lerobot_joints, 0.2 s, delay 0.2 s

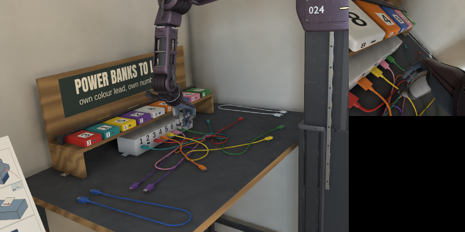R joints -7 87 -67 89 -91 54 3, 45 -505 911, -2 0 -100, -100 2 2, 22, tips 13 22 105, 20 57 105, 5 57 105, -9 34 55, -19 33 49. Torso joints 871. Base. Camera 1058 238 1322, -76 -58 -29, -59 81 -9
{"j1.pos": -7.5, "j2.pos": 87.4, "j3.pos": -66.9, "j4.pos": 89.0, "j5.pos": -91.4, "j6.pos": 53.5, "j7.pos": 2.6, "grip.pos": 28, "thumb_x.pos": 12.8, "thumb_y.pos": 22.0, "thumb_z.pos": 104.9, "index_x.pos": 19.9, "index_y.pos": 57.1, "index_z.pos": 105.3, "middle_x.pos": 5.3, "middle_y.pos": 56.6, "middle_z.pos": 105.2, "ring_x.pos": -8.7, "ring_y.pos": 33.5, "ring_z.pos": 55.1, "little_x.pos": -18.5, "little_y.pos": 33.4, "little_z.pos": 49.3, "t1.pos": 871.0, "forward.pos": 0.0, "left.pos": 0.0, "turn_left.pos": 0.0}

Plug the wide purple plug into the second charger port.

{"j1.pos": -8.2, "j2.pos": 89.5, "j3.pos": -67.4, "j4.pos": 94.0, "j5.pos": -92.5, "j6.pos": 51.2, "j7.pos": 6.4, "grip.pos": 28, "thumb_x.pos": 12.6, "thumb_y.pos": 22.2, "thumb_z.pos": 104.9, "index_x.pos": 20.0, "index_y.pos": 57.5, "index_z.pos": 105.4, "middle_x.pos": 5.4, "middle_y.pos": 56.7, "middle_z.pos": 105.4, "ring_x.pos": -8.8, "ring_y.pos": 33.5, "ring_z.pos": 55.1, "little_x.pos": -18.3, "little_y.pos": 33.6, "little_z.pos": 48.9, "t1.pos": 871.0, "forward.pos": 0.0, "left.pos": 0.0, "turn_left.pos": 0.0}
